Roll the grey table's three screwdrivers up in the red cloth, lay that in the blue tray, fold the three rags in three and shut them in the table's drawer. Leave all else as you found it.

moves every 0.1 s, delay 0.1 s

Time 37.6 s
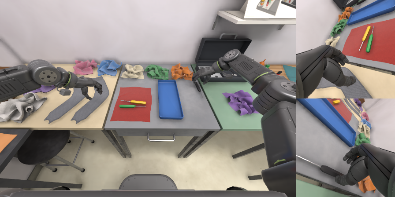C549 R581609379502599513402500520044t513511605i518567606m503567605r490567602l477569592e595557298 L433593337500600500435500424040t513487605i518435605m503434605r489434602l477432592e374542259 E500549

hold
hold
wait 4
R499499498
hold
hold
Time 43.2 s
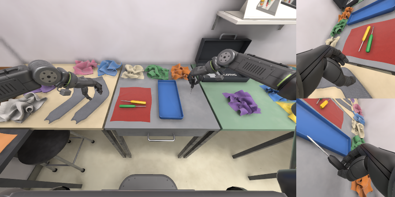C549 R562599368508599512411501545013t513525605i518550606m504551605r490549602l476545592e608549286 L433593337500600500435500424040t513487605i518435605m503434605r489434602l477432592e374542260 E500549

R438498464500522502500
R436499463500523502500
R434500463500524502500
R433500464500524501500
R434501465500524501500
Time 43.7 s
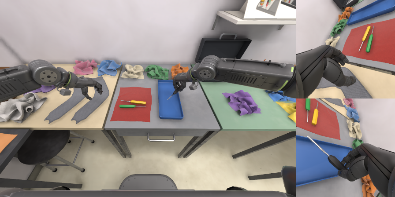C549 R537599353511599509429501571013t513525605i518550606m504551605r490549602l476545592e607540286 L433593337500600500435500424040t513487605i518435605m503434605r489434602l477432592e374542260 E500549

R435500468501523501500e457492534
R438501471501523501500e451493535
R441501474501523501500
R445502478500521501500e443494531
R450504481500520501500e438487526
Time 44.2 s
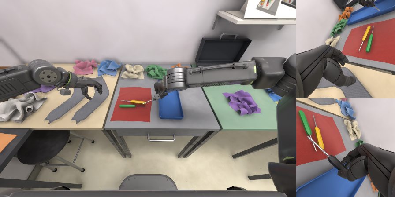C549 R512599341513599506455500590013t513525605i518550606m504551605r490549602l476545592e591536299 L433593337500600500435500424040t513487605i518435605m503434605r489434602l477432592e375542260 E500549

R454507484500517501500e435481520
R458511486500516501500e434477514
R462515488500515500500e437483510
R465518490500514500500e442494508
R468519492500513500500e446500505
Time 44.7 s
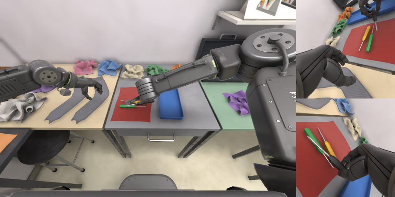C549 R494604335514599503478501598013t513525605i518550606m504551605r490549602l476545592e566530307 L433593337500600500435500424040t513487605i518435605m503434605r489434602l477432592e375542260 E500549

R471518493500512500500e451503503
R480513495e464500500
R490506497501504501500e481501500
Re494501500
hold
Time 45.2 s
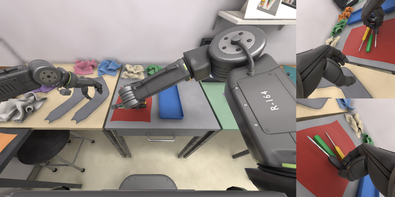C549 R485609333514599501490500600013t513525605i518550606m504551605r490549602l476545592e549529308 L434593337500600500435500424040t513487605i518435605m503434605r489434602l477432592e375542260 E500549

R501500499500500500500
hold
hold
R501504499500503500500
R501508499500505500500
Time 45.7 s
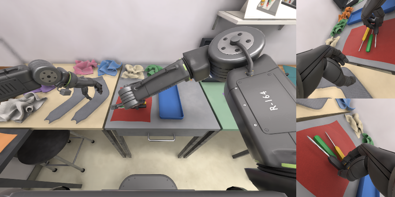C549 R485610333514599501491500600013t513525605i518550606m504551605r490549602l476545592e548530308 L434593337500600500435500424040t513487605i518435605m503434605r489434602l477432592e375542260 E500549

R501513499500507500500
R500514500500507500500t499521492i498484493
R500515500500507500500
R500514500501507500500
R501510499
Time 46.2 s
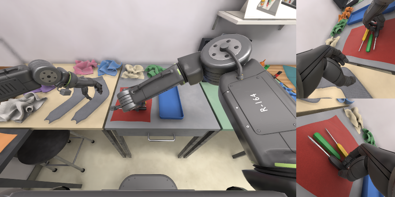C549 R485615333514599500500501600013t512525605i516550606m504551605r489549602l476545592e545533309 L434593337500600500435500424040t513487605i518435605m503434605r489434602l477432592e375542260 E500549

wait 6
R501500500
hold
hold
hold
hold
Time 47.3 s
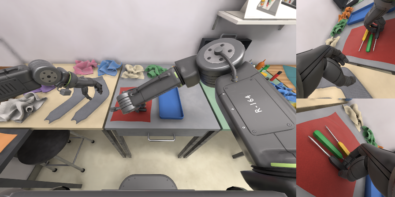C549 R485617333514599500503500600013t512525605i515550606m504551605r489549601l476545592e544536309 L434593337500600500435500424040t513487605i518435605m503434605r489434602l477432592e375542260 E500549

hold
Rt501516495i501487496m500496499r500499500
Rt500506499i501496499m500499500
Rt500499500i500501500m500501500r500501500
Rt500499500m500501500r500501500l500502500
R501500498t500499500i499502500m500502500r500502500l500503500
Rt500498500i499502500m500503500r500503500l500504500
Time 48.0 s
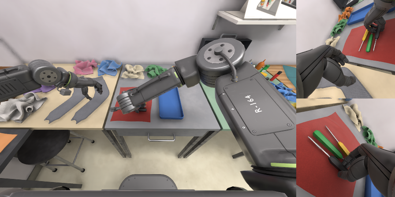C549 R485617333514599500503500600016t512523605i515552606m503552605r489550602l476546592e544536309 L434593337500600500435500424040t513487605i518435605m503434605r489434602l477432592e375542260 E500549

hold
R501499499i500502500m500501500r500503500l500502500
Rt500501500i501502500l500506500
Rt501502500i502501500r500502500l500507500
Rt501501500i502502499m500501500r500503500l500507500
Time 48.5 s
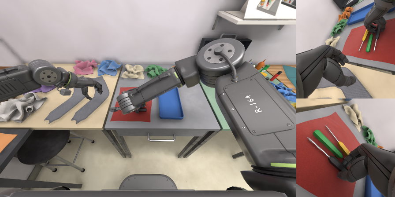C549 R485617333514599500503500600020t512522605i515554606m503554605r489553602l476552592e544536309 L434593337500600500435500424040t513487605i518435605m503434605r489434602l477432592e375542260 E500549

Rt501498500i502504499m500504500r500505500l501507500
R501499498
hold
Rl500501500
hold
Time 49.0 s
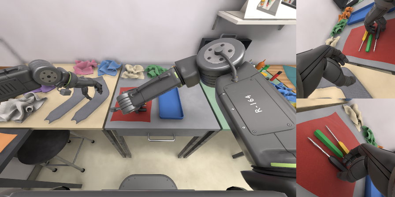C549 R485617333514599500503500600025t513520605i517558605m503558605r489558602l477560592e544536309 L434593337500600500435500424040t513487605i518435605m503434605r489434602l477432592e375542260 E500549

hold
R501493499e498492498
R501486499e498484496
R500480498e499481495
R500480498t500498500i500502500m500502500r500502500l500502500e501484496
R500485499499500501500t500495500i500504500m500505500r500505500l500505500e504491498
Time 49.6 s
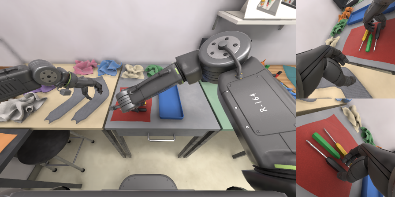C549 R485613333514599500503500600025t513520605i518558605m503558605r489558602l477560592e544532308 L434593337500600500435500424040t513487605i518435605m503434605r489434602l477432592e375542260 E500549

R499491500499499502500t500498500i500501500m500502500r500502500l500502500e504495499
R498495502500499504500t500494500i500506500m500506500r500506500l500506500
R496496503500498504500t500499500i500501500m500501500r500501500l500501500
R494497504500498505500t500493500i500507500m500506500r500507500l500506500
R493498506500497505500t500499500i500501500m500501500r500501500l500501500
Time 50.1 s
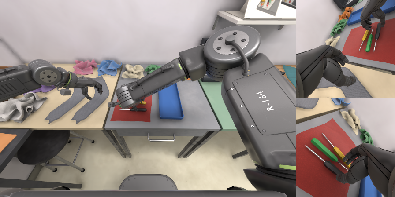C549 R483610333510599500501500600036t513515605i518564605m503564606r489564602l477566592e545529308 L434593337500600500435500424040t513487605i518435605m503434605r489434602l477432592e375542260 E500549

R491498507500497505500t500494500i500506500m500506500r500506500l500506500
R490498509501498505500t500499500i500501500m500501500r500501500l500501500
R489498509500498505500t500494500i500506500m500506500r500506500l500506500
R489499509500498504500t500499500i500501500m500501500r500501500l500501500
R489499510500498504500t500493500i500506500m500506500r500506500l500505499
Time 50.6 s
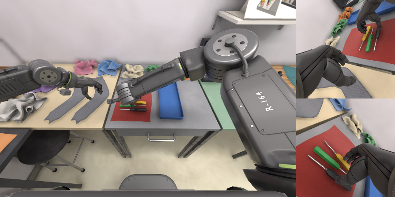C549 R479609337504600500498500600047t512510605i518569605m503569606r489570602l476573592e546531308 L434593337500600500435500424040t513487605i518435605m503434605r489434602l477432592e375542260 E500549

R490499509501498504500t500489500i500510500m500510500r500510500l500508497
R492499507t500484499i500515500m500515500r500514500l500513495
Rt500484498i500515499m500516500r500514500l500512494
Rl500508496
R501500499500500500500r500506500
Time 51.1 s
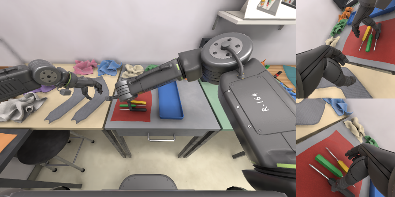C549 R475609340500600500496500600081t512492604i518587605m503586606r489586602l477585587e545533309 L434593337500600500435500424040t513487605i518435605m503434605r489434602l477432592e375542260 E500549

hold
hold
R502504499
R503509499
R504513499500501500500
R504515499
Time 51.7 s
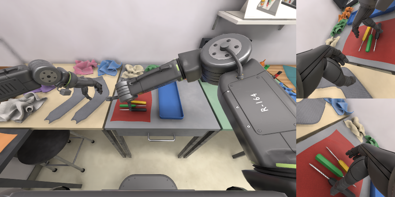C549 R476611340500600500496500600081t512489603i518589604m503589606r489590602l476588586e545533309 L434593337500600500435500424040t513487605i518435605m503434605r489434602l477432592e375542260 E500549

R504515499e497506501
R504514498500501500500e497506501
R503510498
hold
hold
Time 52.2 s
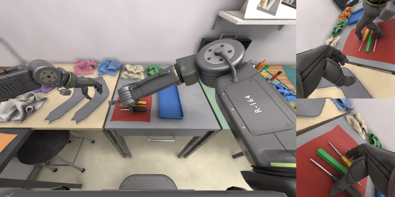C549 R477617340500600500497500600081t512489603i518589604m503589606r489590602l476588586e544536309 L434593337500600500435500424040t513487605i518435605m503434605r489434602l477432592e375542260 E500549

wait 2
Rt500502500i500499500r500497500l500498501
Rt500507502i500497501m500498500
Rt500502501i500498501
Rt500501501m500497500
Rt500503500i500496500m500496499r500496500l500499501
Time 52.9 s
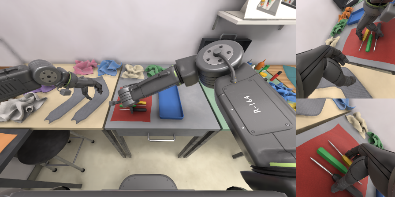C549 R477617340500600500498500600081t512493604i518587605m503588606r489587602l476586587e544537310 L434593337500600500435500424040t513487605i518435605m503434605r489434602l477432592e375542260 E500549

Ri500496500
Rt500502501i500500499m500501500l500497502
Rt500506501i500501499m500500501
Rt500509502i500501500m500498501r500497500l500496502
Rt500501500i500505499m500498500r500498500l500499501
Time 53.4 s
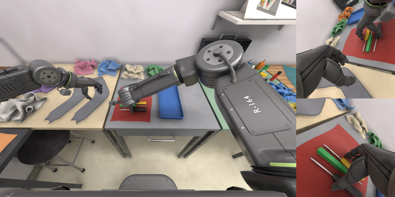C549 R477617340500600500498500600073t512498605i517580607m503586606r489583602l476583588e544537310 L434593337500600500435500424040t513487605i518435605m503434605r489434602l477432592e375542260 E500549

Rt500500499i500503498m500496499r500497500l500498501
Ri500502499m500496500
Ri500500499m500496500
Ri500502499
hold
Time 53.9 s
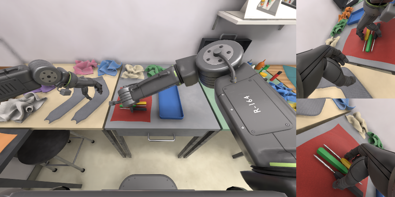C549 R477617340500600500498500600068t513500605i517579607m503580606r489580602l476581589e544537310 L434593337500600500435500424040t513487605i518435605m503434605r489434602l477432592e375542260 E500549

Rt500502500i500507498
Rt500507501i500504499m500499500
Rt500499500i500503499m500500499
Rt500501500i500495499m500497500r500497500l501497501
Rt500501500i500503499m500499500r500498500l500498501
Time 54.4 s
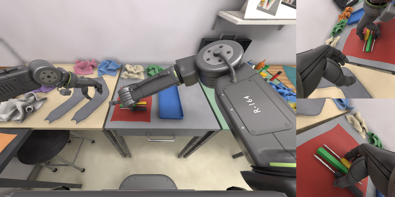C549 R477617340500600500498500600065t513502605i517581607m503579605r489580602l476581589e544537310 L434593337500600500435500424040t513487605i518435605m503434605r489434602l477432592e375542260 E500549

Rt500507500i500503499m500499500
Rt500501500i501503499m500499500r500498500l500499500
Ri500497499
Rr500499500
Rt500498500i500496500m500499500
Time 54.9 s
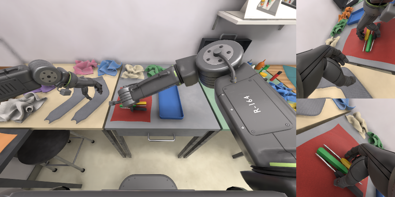C549 R477617340500600500498500600062t512504605i518580605m503577605r489576602l477578590e544537310 L434593337500600500435500424040t513487605i518435605m503434605r489434602l477432592e375542260 E500549

Rt500501500i500499500
Rt500506500i500497501m500498500r500497500l500497501
Rt500503500i500495500m500496500
Ri500496500r500497500
Rm500498500
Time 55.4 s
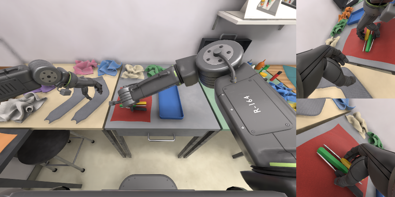C549 R477617340500600500498500600055t513507605i517575606m503574605r489574602l477575591e544537310 L434593337500600500435500424040t513487605i518435605m503434605r489434602l477432592e375542260 E500549

Rt500501500i500501500
Rt500507500i500499500m500498500
Rt500499500i500499500m500499500
Rt500504500i500496500m500498500r500496500l500499501
Rt500497500i500499500m500501500r500499500
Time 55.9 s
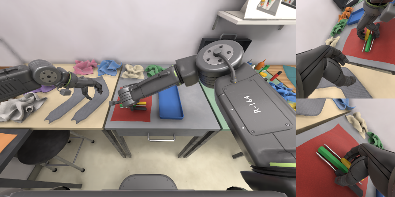C549 R477617340500600500498500600052t512508605i517573606m503573605r489573602l477575591e544537310 L434593337500600500435500424040t513487605i518435605m503434605r489434602l477432592e375542260 E500549

Rm500501500l501500500
Rt500497499m500501500r500502500l501500500
Rl500501500
Rl499503499
Rt500497500i500503500m500503500r500503500l499504499
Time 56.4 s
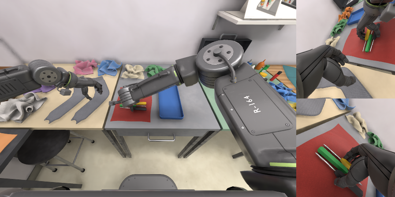C549 R477617340500600500498500600055t512506604i517573606m503573605r489573602l477574592e544537310 L434593337500600500435500424040t513487605i518435605m503434605r489434602l477432592e375542260 E500549

Rr500503500
hold
hold
Rt500497500i500503500m500503500r500504500l500503499
hold
hold
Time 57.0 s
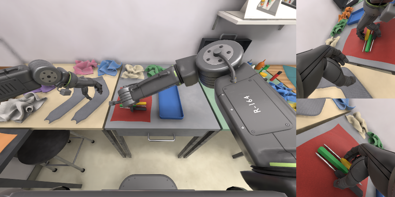C549 R477617340500600500498500600063t512502604i517577606m503577605r489577602l476579590e544537310 L434593337500600500435500424040t513487605i518435605m503434605r489434602l477432592e375542260 E500549

hold
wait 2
R501493499 L502499498
R502487499 L503500497
R502481499 L504501495
R502481498t500501500i500499500m500499500r500498500l500499500 L506502493
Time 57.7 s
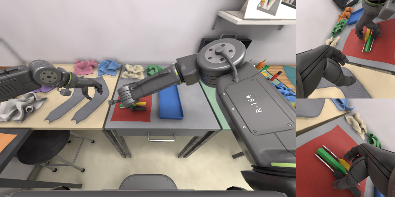C549 R477615340500600500498500600065t512500604i517578606m503578605r489579602l476580590e544536309 L434593336500600500435500424040t513487605i518435605m503434605r489434602l477432592e375542259 E500549

R503483497500499501500 L508503491500499500500
R505486495500496501500t500504500i500498500m500497500r500497500l500498501 L511505489500497500500
R512489488500492500500t500504500i500496500m500496500r500496500l500497501 L516509485500494500500
R520491479500488500500t501510500m500497500r500495500l500495502e527487497 L522514481500491500500
R527493471500485500500t500502500i500499500r500498500l501495501e533485495 L527519477500490500500
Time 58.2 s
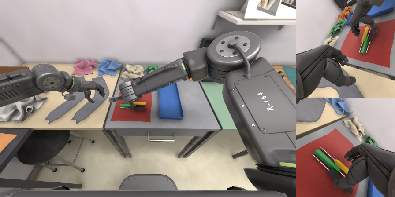C549 R479609338500600500493500600059t512504604i517575606m503575605r489575602l476577591e548532309 L438596333500600500438500422040t513487605i518435605m503434605r489434602l477432592e375542259 E500549

R531494467500484500500t500505500i500496500m500495500r500495500l500493501e540491495 L530521476500489500500t500499500i500501500r500501500l500501500
R528497470500486500500t500504500r500495500e537496496 L528521480500490500500m500501500
R523499476500488500500i500494500m500495500r500495500l500496500 L525521484500492500500t500498500i500502500m500503500r500502500
R517503481499491500500t500505500m500495500r500495500l500497500 L521520488500493500500t500495500i500503500m500502500r500502500l500502500
R513505484499492500500t500504500i500496500m500495500r500495500l500497500 L518519490500495500500t500498500m500502500r500502500l500501500
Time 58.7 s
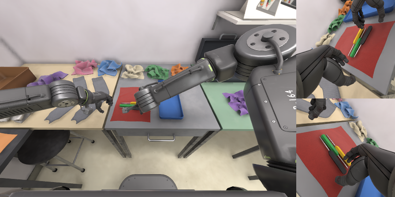C549 R489608327500600501473499596046t513511604i517569606m503570605r489569602l477569592e562528307 L448605325500600500449500414037t513486605i518436605m503436605r489435602l477433592e375543263 E500549

R512508486499494500500t500504500i500495500m500495500r500495500l500497500 L516517492500495499500t500496500i500503500r500502500l500502500
R511510488500494500500t500504500i500495500m500495500r500495500l500497500 L515516493500496499500t500490498i500506499m500504499r500503500l500503500
R509513490500495500500i500495500m500495500l500497500 L513516495500496500500t500499500i500502500m500501500
R507514491500495500500t501509498i500495499m500497499r500496500l500496500 L511515495500496500500t500493499i500504500m500503500r500503500l500503500
R505515494500495500500t502523494i500488497m500494498r500498500 L509514496500496500500t500503501i500499501e508503514
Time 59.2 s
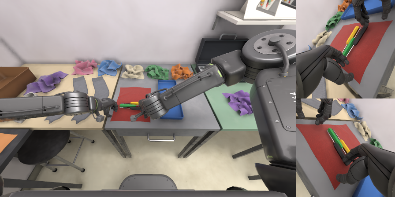C549 R493611322500600500465500594033t513516604i517563606m503562605r489562602l477564592e568530307 L454612322500600500455500411026t513479604i518441605m503439605r489439602l477437592e378545269 E500549

R504515496500496500500t500500501i500499500m500499500 L508512497i500499500
R502510497500497500500t501510498i500493499m500495500 L505508498500498500500
Rt499489503i500504501m500501501 L503504499
hold
hold
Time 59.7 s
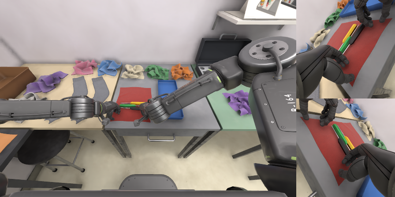C549 R494616321500600500461500592019t513526603i517556604m503558605r489560602l477562592e569534307 L456616322500600500458500409028t513480605i518440605m503440605r489440602l477438592e380546273 E500549

R501500499
hold
R501501499 L501500499
R501502500 L501502499
R500503500 L501503499
R500504500 L500504499
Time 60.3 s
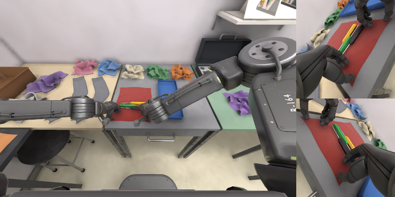C549 R494616321500600500461500592028t513519605i517559605m503560605r489560602l477562592e569534307 L456616322500600500458500409028t513481605i518440605m503440605r489440602l477438592e380546273 E500549

R500504499 L500504499
R501504499 L500504499
R501503499 L501503499
hold
hold
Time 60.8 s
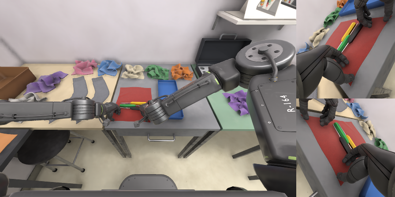C549 R494618321500600500461500592028t513519605i517559605m503560605r489560602l477562592e569536308 L456618322500600500458500409028t513481605i518440605m503440605r489440602l477438592e381547273 E500549

hold
R501500499 L501501499
R501501499 L501502499
hold
hold
hold
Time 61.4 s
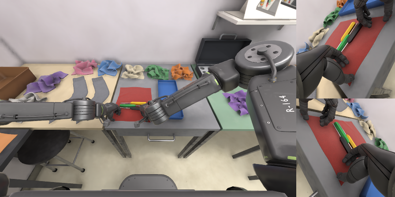C549 R494619321500600500461500592027t513519605i517559605m503560605r489560602l477562592e569536308 L456619322500600500458500409028t513481605i517440605m503440605r489440602l477438592e381548274 E500549

R500501500t500502499i500501500r500496500l500496500 L501502500t500495499i500502500m500501500r500505500l500505500
Rt501513497i500495499m500497499r500495500l500495500 L501502501501500500500t501483496i500508498m500504499l500506500
R500501501t503529490i500487497m500493498 L501502502t503469488i500516495m501508497r500505500
R500500502501500500500t505539480i500479493m500489496 L501501502t505461479i499522492m501512496r500503500l500503500
Rt504532481i499481493m500489497r500498500l500498500 L501500502i499518493m500511497r500503500l500503500
R499499501t503519488i499486494m500491497r500496500l500496500e497498500 L502499501t503483489i499515494m500508498r500504500l500504500
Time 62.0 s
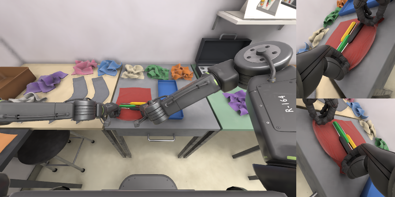C549 R494619322500600500461500592000t515545596i518549603m503551602r489555602l477557592e569536308 L456619322501600501458501409000t513455596i517451603m504450602r489446602l477444592e381548274 E500549

R499499501501500501500t503516490i499484494m500494499r500495500l500496500e497498500 L502499501501500500500t504483489i500517493m500506499r500505500l500504500
R499499502t499483509i501505503m500505504r500498500 L502499501t500517508i502495502m500496503r500502500l500502500
R500499502t499482508i502501502m500503504r500498500l500498500 L502499502i504498502m500498503r500501500
R500499502t499485507i501499501m500501503r500497500l500497500 Lt500514507i503499502m500500502r500502500l500502500
R500500502501500500500i500497501 L502500502i501501501m500502501
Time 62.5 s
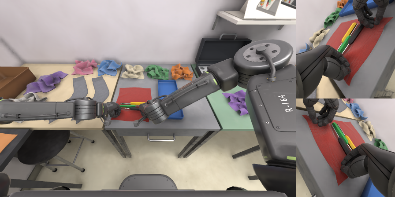C549 R494619323499600501461499592004t513534603i518552605m503550605r489551602l476552592e568536308 L457619324501600501458502409004t513466603i517449604m503451604r489450602l477448592e381548275 E500549

Rt500502501i500496500m500495500r500495500l501495500 L501501501501500500500t500499501i500503501m500504501r500504500l500505500
R500500502t500504500i500495500m500495500r500495500l501494500 L501501502t500497500i500504500m500504500r500506500l500506500
R500501502i500494500m500495500r500495500l500494500 L501501501501500499500t500496500i500504500m500505500l500506500
Rt500505500m500495500r500494500l500494499 L501502501t500496500i500505500m500505500r500506500l500506500
Ri500495499m500495500r500494500l500494499 Lt500496500i500504500m500505500r500506500l501506499
